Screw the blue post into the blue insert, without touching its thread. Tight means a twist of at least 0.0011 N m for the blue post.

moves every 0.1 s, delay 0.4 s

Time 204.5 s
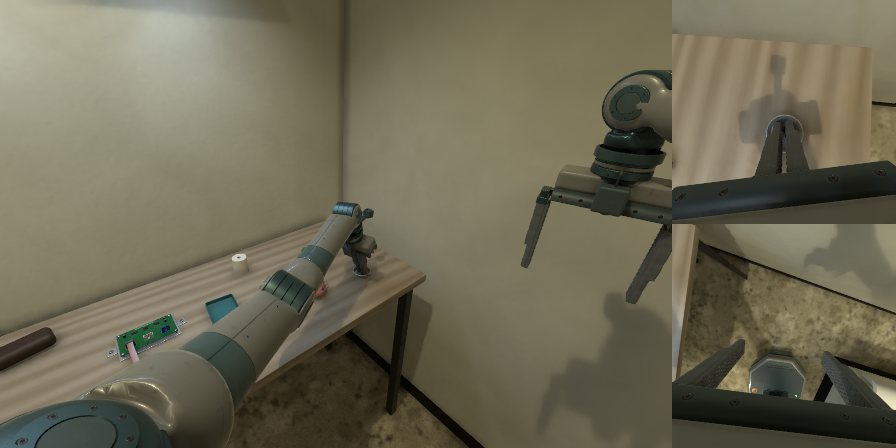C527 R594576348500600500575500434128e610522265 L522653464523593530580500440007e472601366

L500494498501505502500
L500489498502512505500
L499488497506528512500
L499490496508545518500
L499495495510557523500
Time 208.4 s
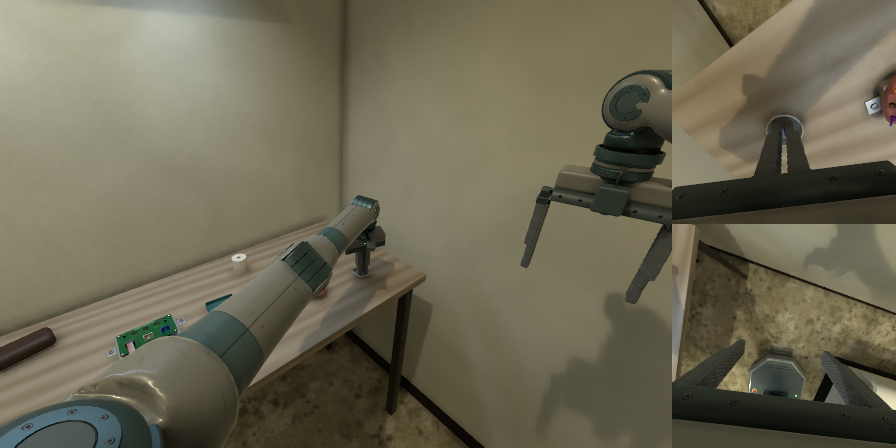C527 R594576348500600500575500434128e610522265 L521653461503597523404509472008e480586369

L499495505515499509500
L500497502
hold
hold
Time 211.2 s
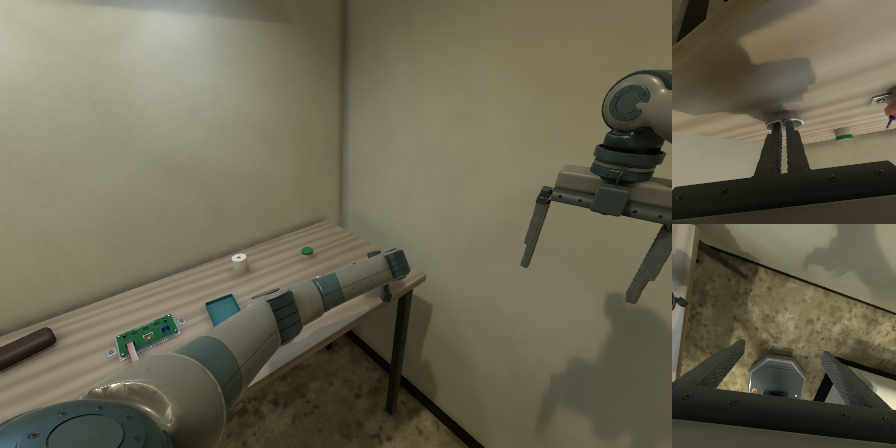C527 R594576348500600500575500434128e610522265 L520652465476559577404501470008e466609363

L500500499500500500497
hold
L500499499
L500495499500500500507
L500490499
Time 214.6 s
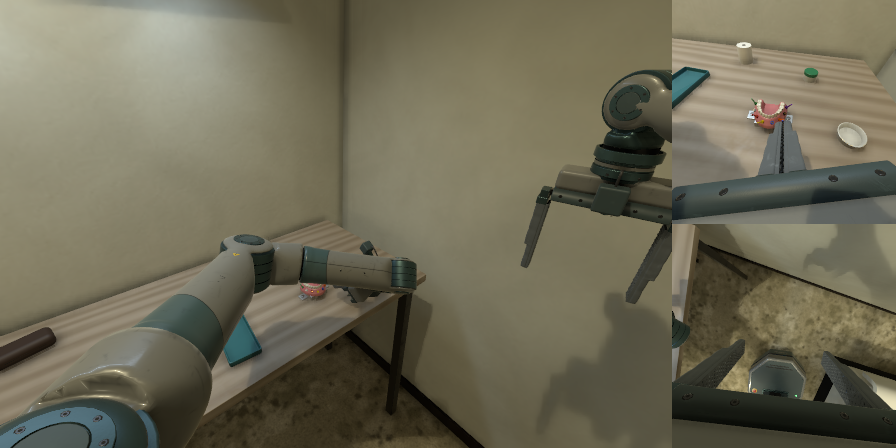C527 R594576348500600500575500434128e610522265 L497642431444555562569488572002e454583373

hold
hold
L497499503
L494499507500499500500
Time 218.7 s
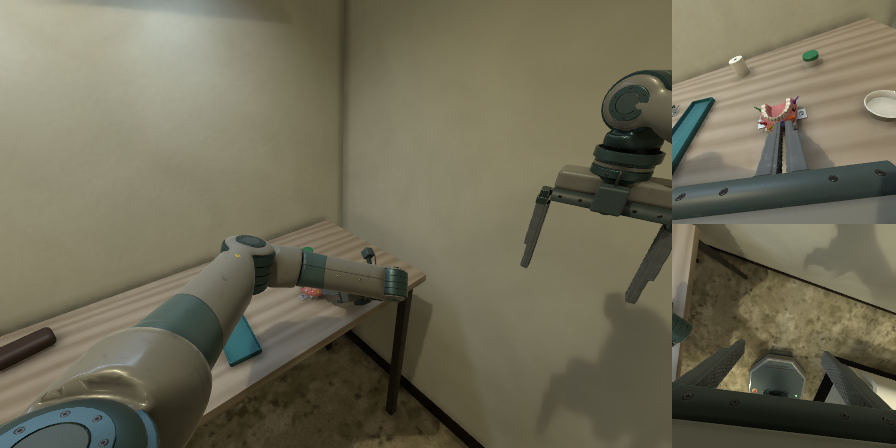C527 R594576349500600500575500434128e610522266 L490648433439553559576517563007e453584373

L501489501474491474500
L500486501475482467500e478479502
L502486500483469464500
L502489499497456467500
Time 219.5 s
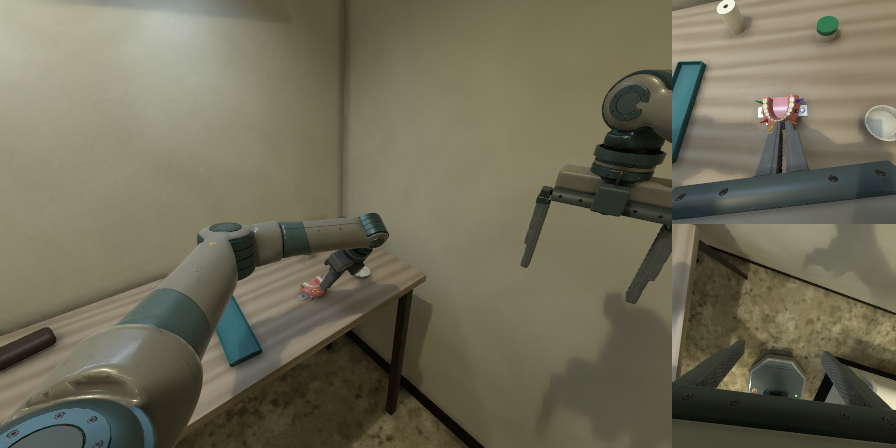C527 R594576348500600500575500434128e610522265 L491645433458587525564508577007e445577374

L500498498524437489500e506509499
L499499498524437488500
L500499499524437488500
L500499499524437488500
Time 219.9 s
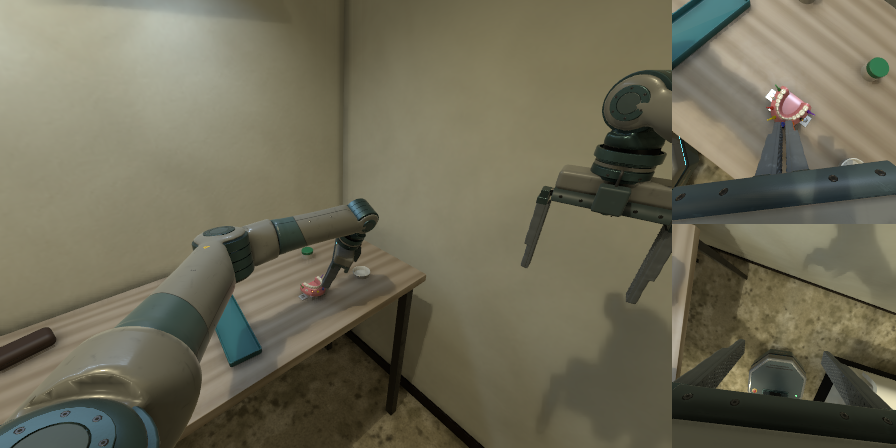C527 R594576348500600500575500434128e610522265 L491644433465592517503482598008e444579373

L500499499524437489500
L500498498524437489500
L500498498524437489500e507511498
L500498498524437489500
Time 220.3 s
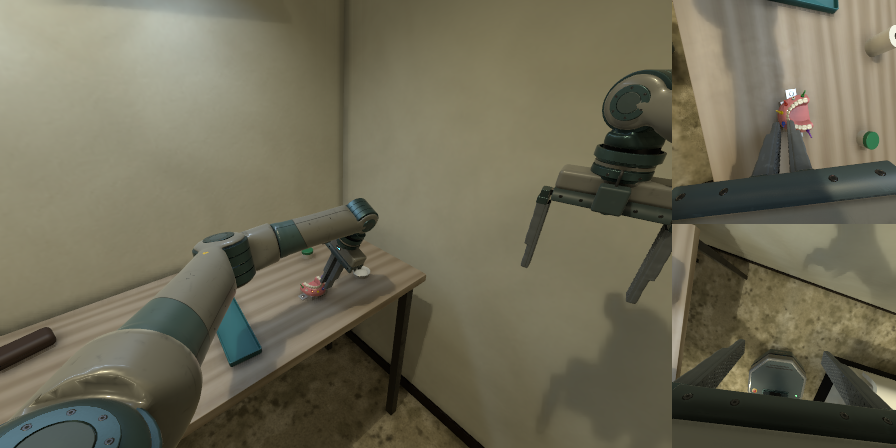C527 R594576348500600500575500434128e610522265 L491644433466592517436463568012e444582373

L500499499524437488500
L500499499524437488500
L500499499524437488500
L500498498524437489500e509512497
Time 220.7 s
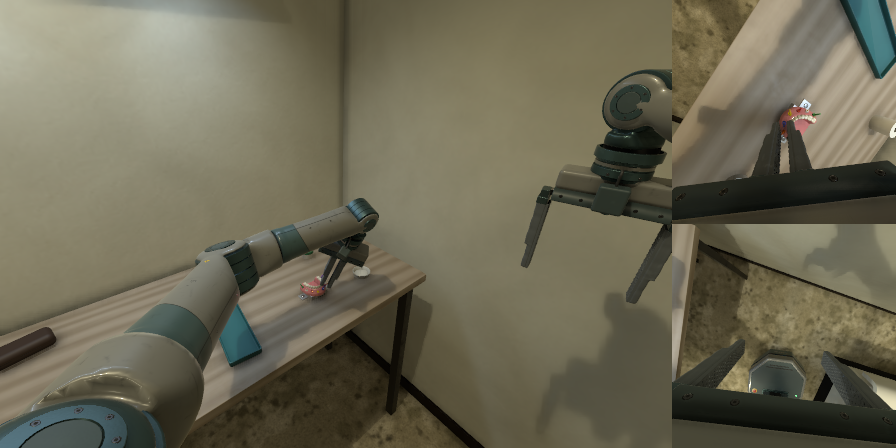C527 R594576348500600500575500434128e610522265 L491643433465592517406465498012e445586372

L500498498524437489500
L500498499524439489500
L499499499522443490500
L500499499517455492500
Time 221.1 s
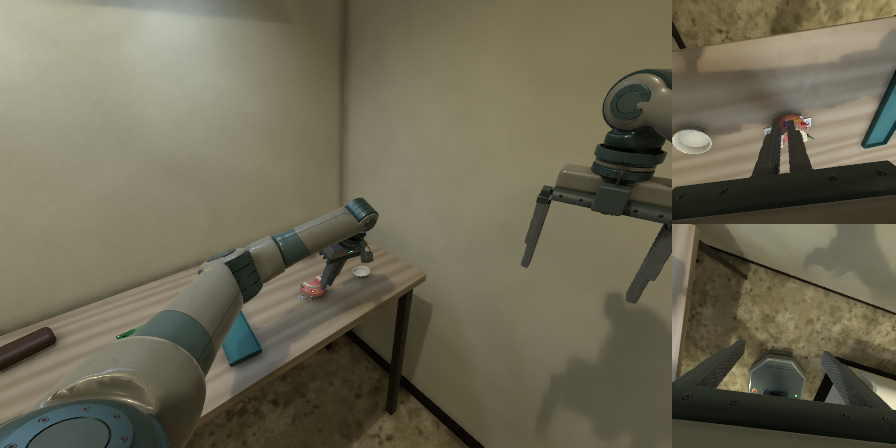C527 R594576348500600500575500434128e610522265 L491643434466592517430487430012e446590371

L500499498511472495500
hold
hold
hold
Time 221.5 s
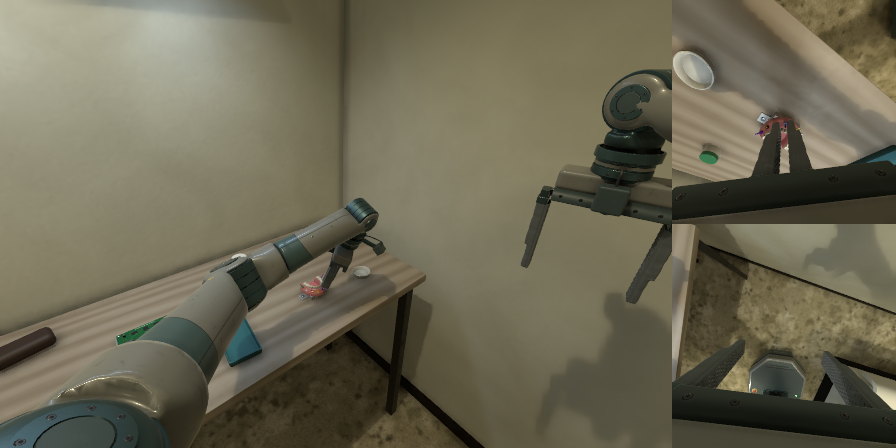C527 R594576348500600500575500434128e610522265 L491643434465592517490515402012e448595369

hold
L499501498504489499497
L498503498508478498500e508504499
L497503498511470497500
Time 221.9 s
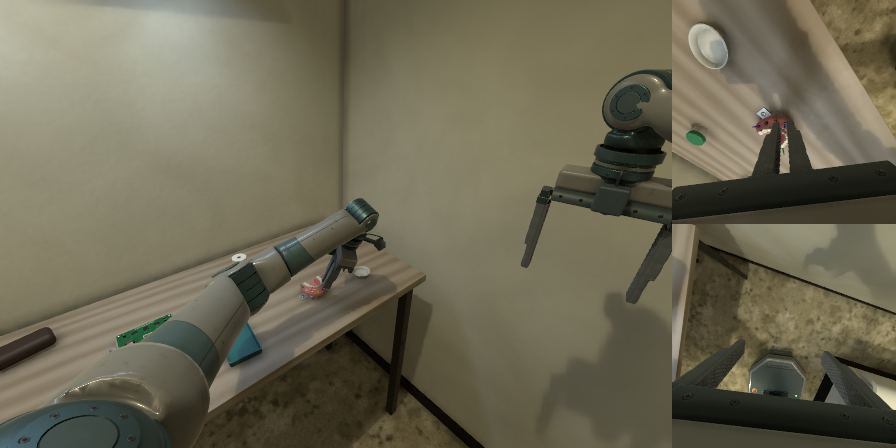C527 R594576348500600500575500434128e610522265 L491644433465592517508521403012e449597369

L498502499512470496500
L499501499509479497500
L500500499505488498500
hold
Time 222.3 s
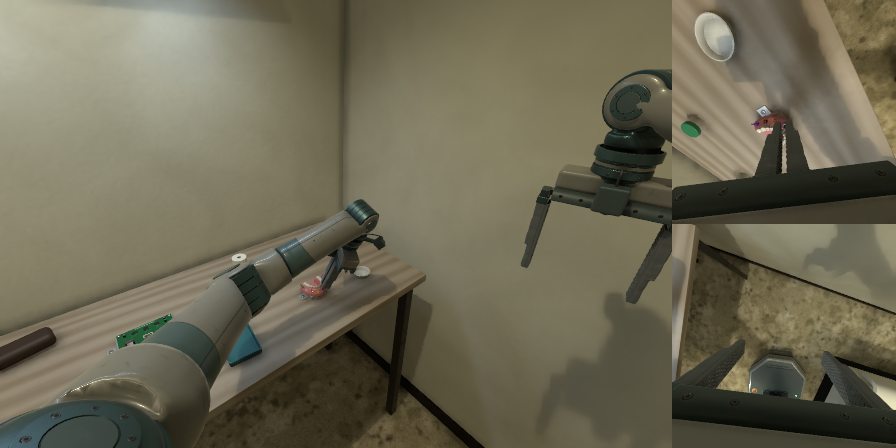C527 R594576348500600500575500434128e610522265 L491644433464592517521526406007e450598368

hold
L500498498
hold
L500498498500501500497
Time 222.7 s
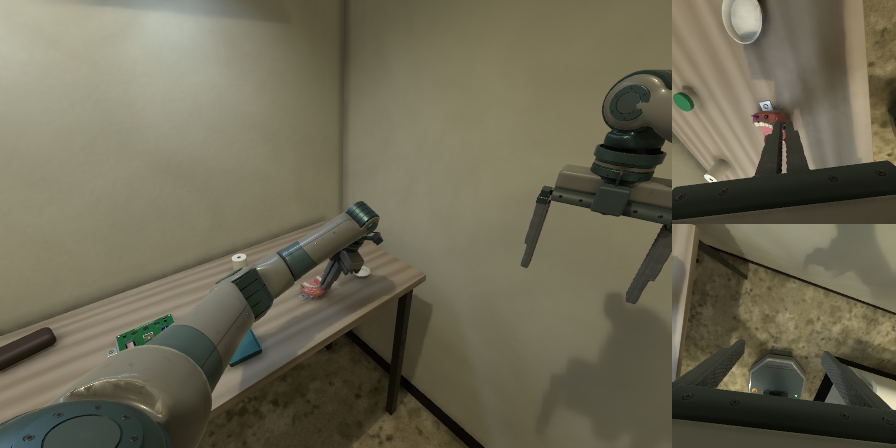C527 R594576348500600500575500434128e610522265 L490645433463591517543533416007e451600368

hold
hold
hold
L500499499495512502500
L500499499487534506500
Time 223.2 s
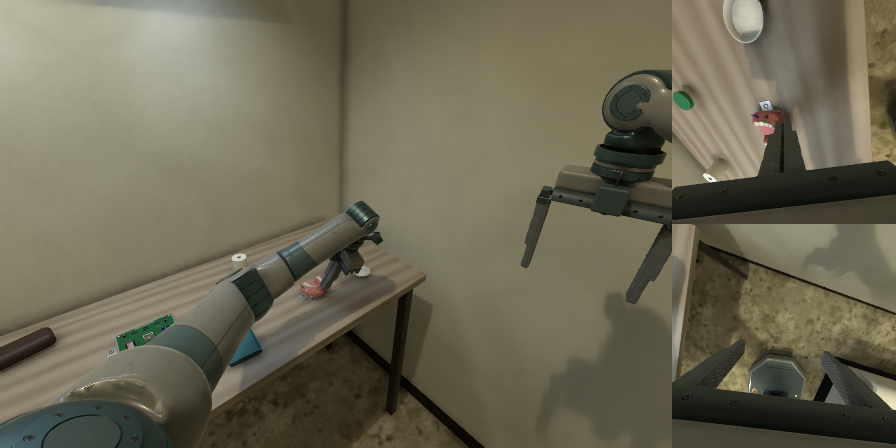C527 R594576348500600500575500434128e610522265 L490645433463591517544533416002e451600368

L500499499478554510500
L499499499474566512500e494481507
L499499499472570513500
L499498499471572513500
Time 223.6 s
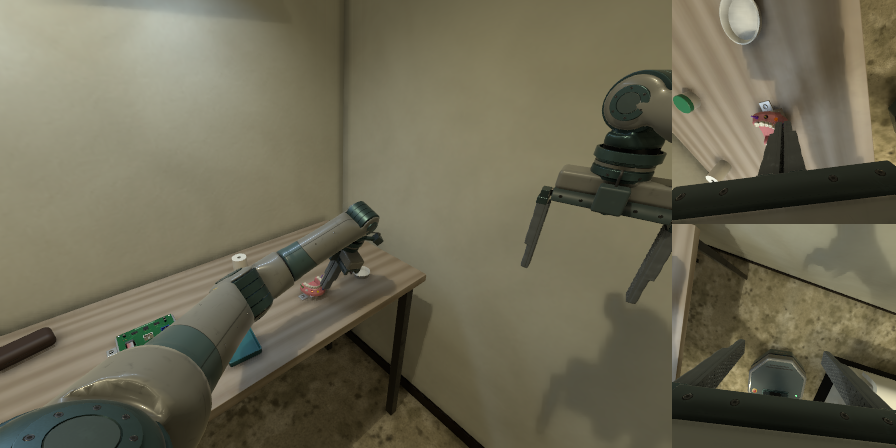C527 R594576348500600500575500434128e610522265 L490645433464592517537531413002e451600368

L499499498471572513500
L500499498471572513500
L500499498471572513500e499483505
L500499499471573514500
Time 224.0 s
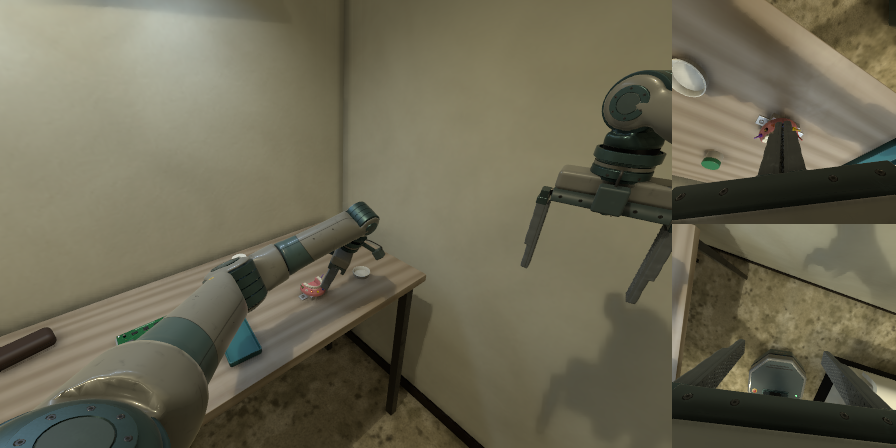C527 R594576348500600500575500434128e610522266 L490645434463591517466504406002e448595370

L500498499471573514500
L499498499471572514500
L499498499471571513500
L499498499471570513500
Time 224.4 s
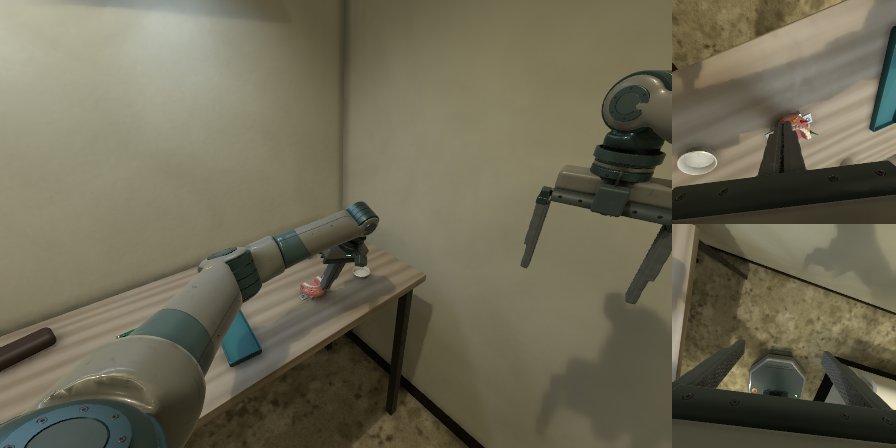C527 R594576348500600500575500434128e610522265 L490645433464592517411471465002e446590371

L500498498472570513500e502485504
L500498498472570513500
L500498498472569513500
L499498498472569513500
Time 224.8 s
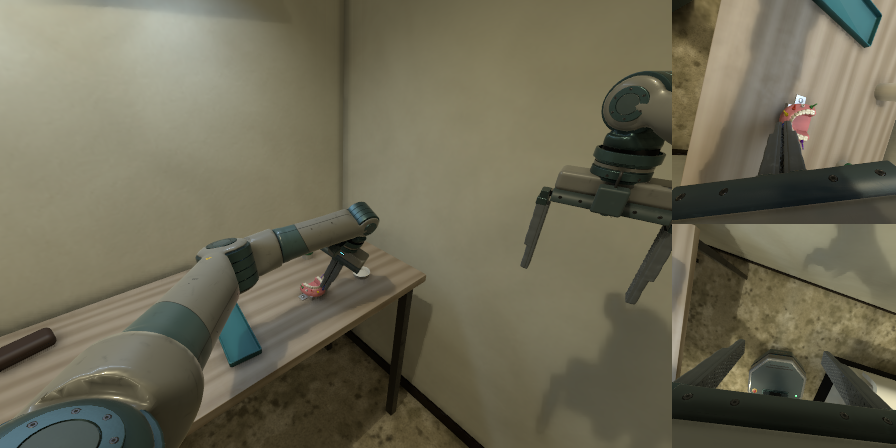C527 R594576348500600500575500434128e610522265 L490646433463592517423460549002e445585372

L499498499472569512500
L499498499473569512500
L500498499473569512500
L500498499473569513500
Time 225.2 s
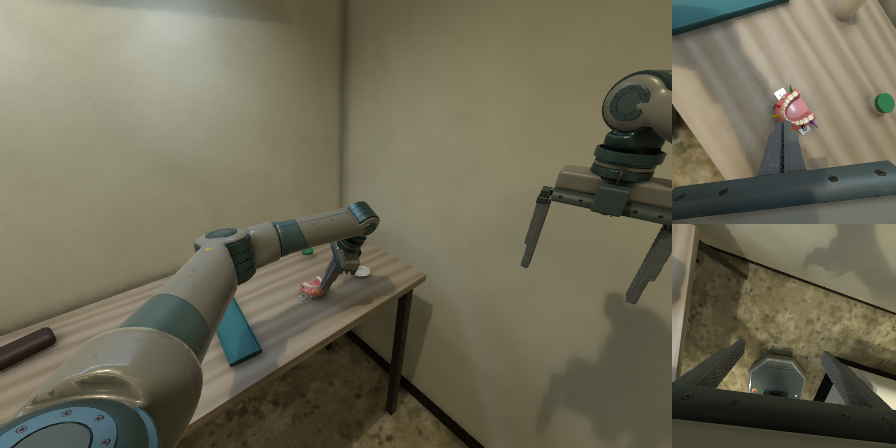C527 R594576348500600500575500434128e610522265 L490645433463591517489478597002e445580373

L500498498472569513500e505489502
L500498498472569513500
L500498498472569513500
L500498498473569512500
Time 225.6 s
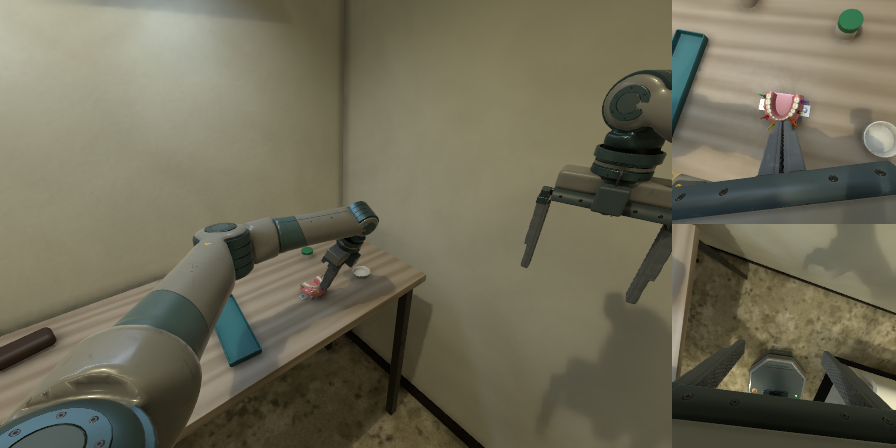C527 R594576348500600500575500434128e610522265 L490645433464592517563511577002e444577374

L500498498473567512500
L500498498479551509500
L500498499488530506500
hold
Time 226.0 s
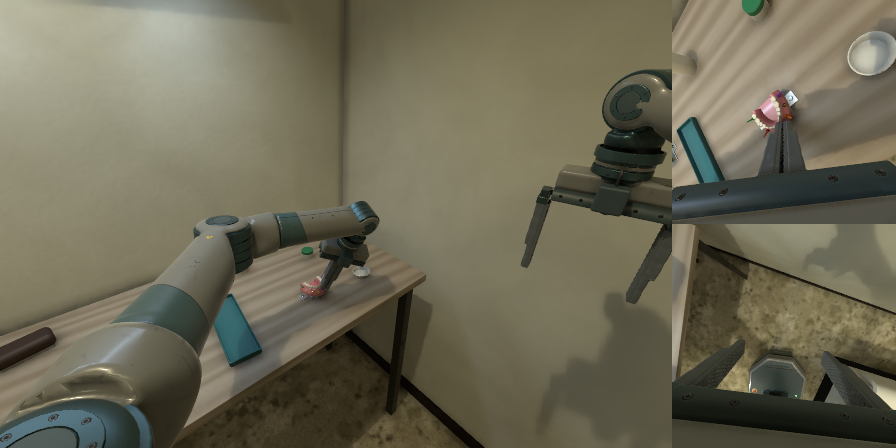C527 R594576348500600500575500434128e610522265 L490645433463591517593537504002e444573374

hold
hold
L500498498500500500500
L500498498500500500506
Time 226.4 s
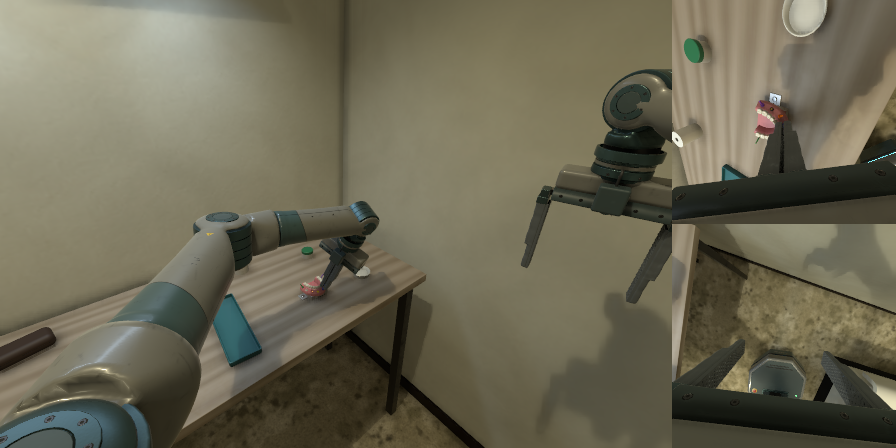C527 R594576348500600500575500434128e610522265 L490645433463591517576540449002e444572374

hold
hold
hold
L500499499503492498500
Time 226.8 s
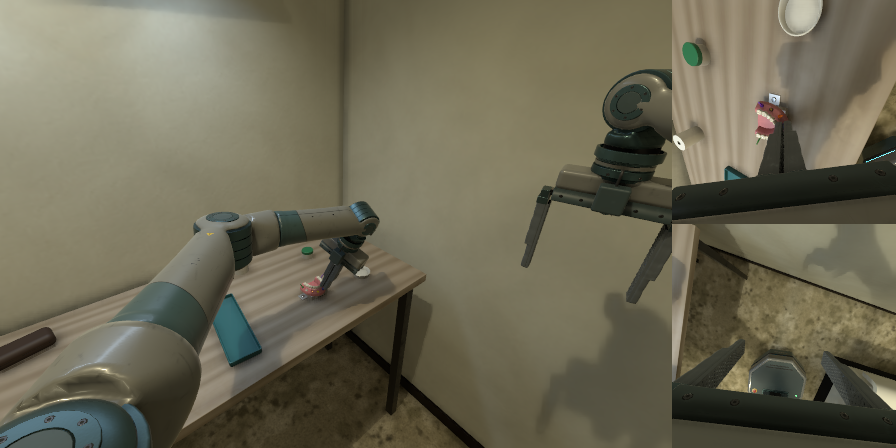C527 R594576348500600500575500434128e610522265 L490645433463591517575540448002e444572374

L500498499512472495500
L500497498520451491500e504505500
L500497498525438489500
L500498498527433488500
L500499499528431488500
